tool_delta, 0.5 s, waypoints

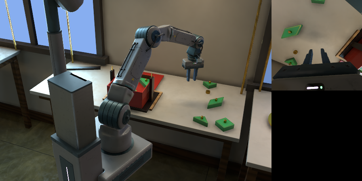R 319 787 1495, 0 100 -1, -97 -1 -23, 28. Base. Camera 939, 0 50 87, 100 0 0

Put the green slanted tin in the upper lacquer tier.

R570367560501499502500 B500500500
